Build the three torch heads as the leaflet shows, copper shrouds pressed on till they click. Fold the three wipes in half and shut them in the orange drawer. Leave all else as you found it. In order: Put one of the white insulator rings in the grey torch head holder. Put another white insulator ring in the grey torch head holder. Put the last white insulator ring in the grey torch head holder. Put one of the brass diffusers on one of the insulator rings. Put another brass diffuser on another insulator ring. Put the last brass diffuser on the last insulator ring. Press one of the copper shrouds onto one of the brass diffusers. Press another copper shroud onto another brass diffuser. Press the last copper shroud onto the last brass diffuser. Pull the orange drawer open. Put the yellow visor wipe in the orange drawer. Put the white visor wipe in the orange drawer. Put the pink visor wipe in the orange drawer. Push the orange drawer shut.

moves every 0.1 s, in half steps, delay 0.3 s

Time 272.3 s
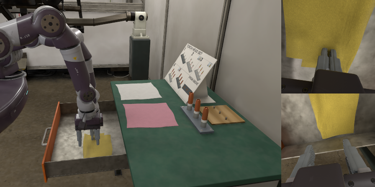C525 R450650443500600500598500520060e427528432 L445679489501600500402501480006e426554492

L488500501
hold
hold
L497500500
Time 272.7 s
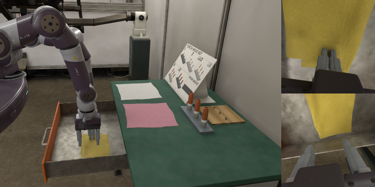C525 R450650443500600500598500520060e427528432 L442679489501600500402501480006e426553492

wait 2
L497486500
L498472501500502500503
L505462504500506500500
L507464507500514500506
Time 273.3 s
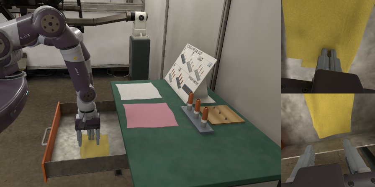C525 R450650443500600500598500520060e427528432 L441679489501600500402500480006e426553492

L515478511500522500500
L519492516500528500505
L523496518500532500500
L523496518500534500505
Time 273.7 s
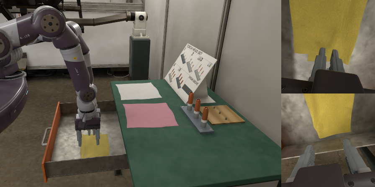C525 R450650443500600500598500520060e427528432 L442672490501600500401501487013e424547492

L521496517500534500500
L520498518500532500505
L523496518502532499500
L523498518502532499503
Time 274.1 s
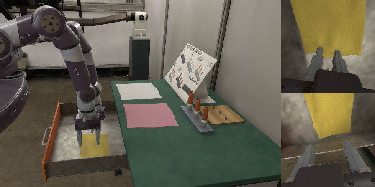C525 R450650443500600500598500520060e427528432 L447671494500600499401500511023e425547495

L520508515500528500500
L516518513500520500500
L511524509500510500500
L506524505
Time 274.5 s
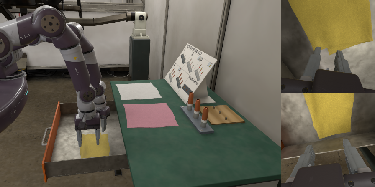C525 R450650443500600500598500520060e427528432 L452671498500600500406500534031e425548498

L501514502502500499500
L500504500
hold
hold
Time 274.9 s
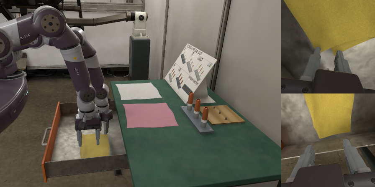C525 R450650443500600500598500520060e427528432 L455676500499600499408500540031e427554500

L501502502
L502506503
L502506503
L502504503
L500502503
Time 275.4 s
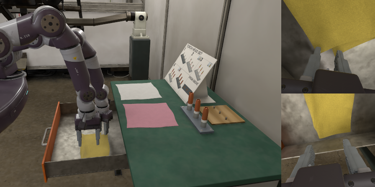C525 R450650443500600500598500520060e427528432 L455677500500600500408500540031e427555500

hold
hold
hold
hold
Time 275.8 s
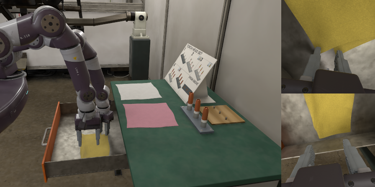C525 R450650443500600500598500520060e427528432 L456678500500600500408500540031e428556500

L499500498
L499502498
L497502500
L498502501
L498502501
L499502498499500498492
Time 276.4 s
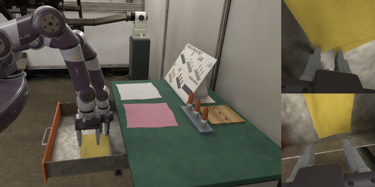C525 R450650443500600500598500520060e427528432 L456679500500600500408500540031e428557500

hold
L498502501500500500500
hold
L497502500500500500493
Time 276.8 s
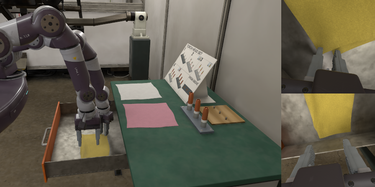C525 R450650443500600500598500520060e427528432 L456679500501600500408501540023e428557500

hold
hold
L497500500
L497500500500500500494
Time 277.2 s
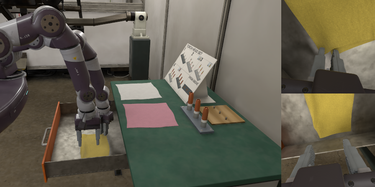C525 R450650443500600500598500520060e427528432 L456679500500600500408501540016e428557501

L497502500
hold
hold
L497502500500500500497
hold
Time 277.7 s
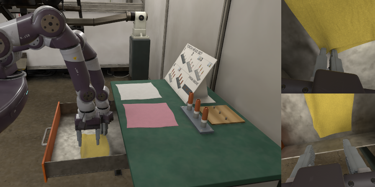C525 R450650443500600500598500520060e427528432 L456679500500600500408501540010e428557501

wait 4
L497496500
L497492500500500500511
L500490500
L500488500500500500513
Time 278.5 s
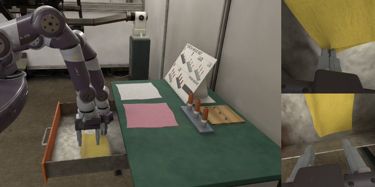C525 R450650443500600500598500520060e427528432 L456679500500600499408501540004e428557501

L497486500
L497482500500498500505
L497474500500492500500
L494468499500484500510
